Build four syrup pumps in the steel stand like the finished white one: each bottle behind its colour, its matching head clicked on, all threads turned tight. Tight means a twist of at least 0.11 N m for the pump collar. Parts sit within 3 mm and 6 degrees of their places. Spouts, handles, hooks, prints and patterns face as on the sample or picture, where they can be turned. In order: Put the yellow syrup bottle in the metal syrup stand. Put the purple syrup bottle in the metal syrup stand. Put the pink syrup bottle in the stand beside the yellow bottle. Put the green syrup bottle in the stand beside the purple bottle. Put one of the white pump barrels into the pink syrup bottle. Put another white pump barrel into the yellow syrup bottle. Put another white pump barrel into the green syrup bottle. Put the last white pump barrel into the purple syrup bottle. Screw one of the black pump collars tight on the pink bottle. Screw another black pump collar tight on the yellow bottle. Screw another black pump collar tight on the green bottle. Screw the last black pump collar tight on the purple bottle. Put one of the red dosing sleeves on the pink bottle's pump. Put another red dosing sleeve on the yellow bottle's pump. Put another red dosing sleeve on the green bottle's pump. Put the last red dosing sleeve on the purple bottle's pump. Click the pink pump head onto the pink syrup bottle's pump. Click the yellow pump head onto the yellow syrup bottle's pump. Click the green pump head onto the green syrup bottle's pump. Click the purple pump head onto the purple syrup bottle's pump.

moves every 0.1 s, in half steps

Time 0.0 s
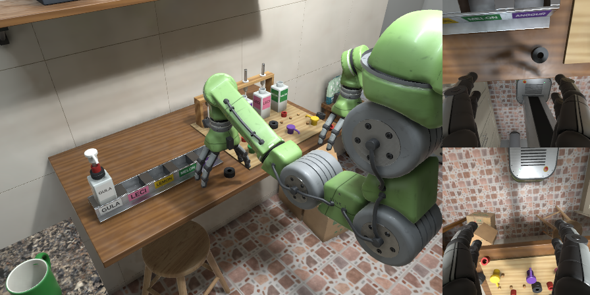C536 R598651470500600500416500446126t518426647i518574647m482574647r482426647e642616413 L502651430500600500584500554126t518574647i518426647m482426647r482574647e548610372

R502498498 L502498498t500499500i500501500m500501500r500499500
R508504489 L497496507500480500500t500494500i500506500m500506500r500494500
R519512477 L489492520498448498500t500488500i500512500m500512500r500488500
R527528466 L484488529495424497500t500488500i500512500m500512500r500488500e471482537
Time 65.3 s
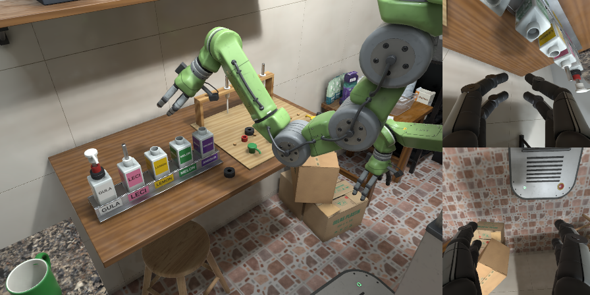C536 R643720483500600500416500446126t518426647i518574647m482574647r482426647e684622428 L463613460433573516477501403027t518522647i518479646m482479646r482521646e550621419

L558496593500528500500
L556496591500528498500
L556496591500528498500
L558496591500528500500
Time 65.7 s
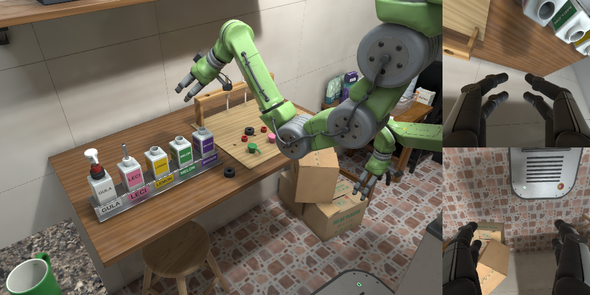C536 R643720483500600500416500446126t518426647i518574647m482574647r482426647e683622428 L476612483439573530456500410027t518522647i518479646m482479646r482521646e553620425

L558496591502530500500
L558496591502528500500
L556496591500526500500
L556498591500526500500
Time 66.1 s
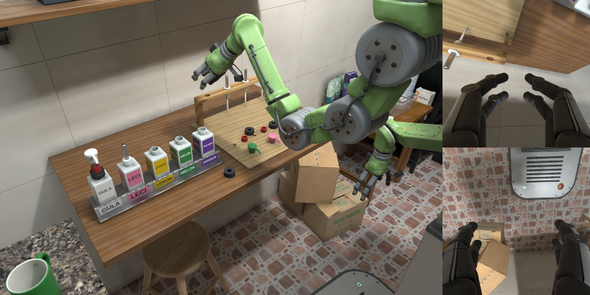C536 R643720483500600500416500446126t518426647i518574647m482574647r482426647e684622428 L486612501445573540441500419027t518522647i518479646m482479646r482521646e556618432

L554498591500526500500
L554500591500524500500
L554502593502522500500
L552506593502520500500
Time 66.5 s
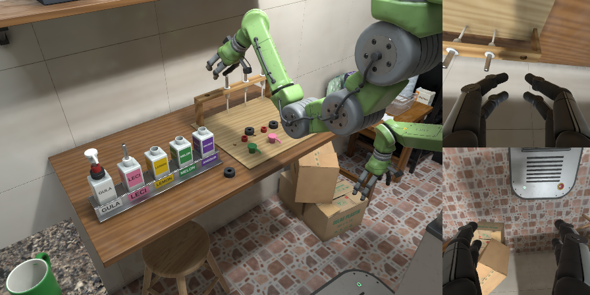C536 R643720483500600500416500446126t518426647i518574647m482574647r482426647e684622428 L499612524454573550427500432027t518522647i518479646m482479646r482521646e558615440

L545510586502518502500
L538516577502514502500
L524522555502508500500
L509520533502504500500
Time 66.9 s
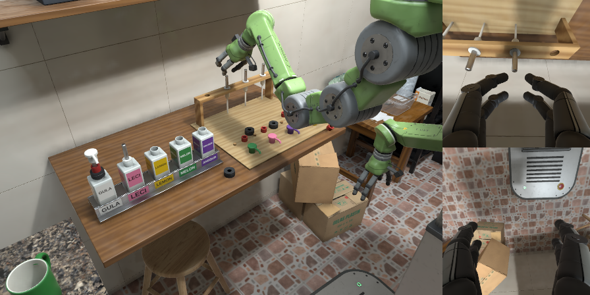C536 R643720483500600500416500446126t518426647i518574647m482574647r482426647e684622428 L506617539458573553421500438027t518522647i518479646m482479646r482521646e560612447

L502514514
hold
L499500496500500500500
hold
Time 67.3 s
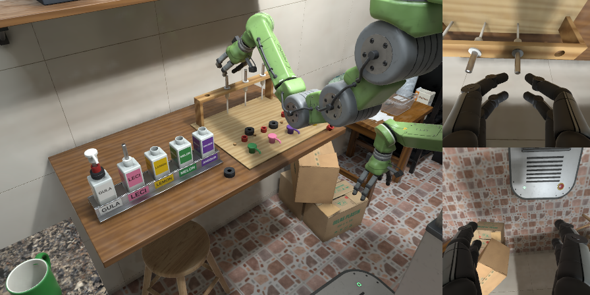C536 R643720483500600500416500446126t518426647i518574647m482574647r482426647e684622428 L506618541458573554421500439027t518522647i518479646m482479646r482521646e561612447

L500500498
L495514505
L489528510
L489530508
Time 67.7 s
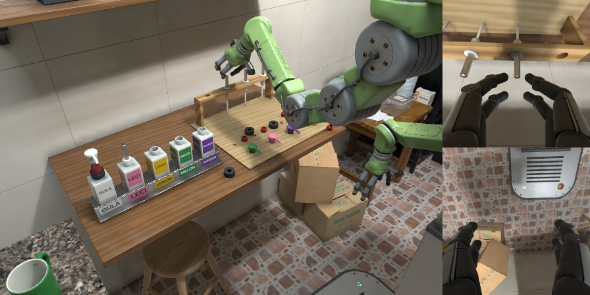C536 R643720483500600500416500446126t518426647i518574647m482574647r482426647e684622428 L505621542458573554421500439027t518522647i518479646m482479646r482521646e560612447

L493524505
L496512503
hold
hold
Lt500496500i500502500m500502500r500498500
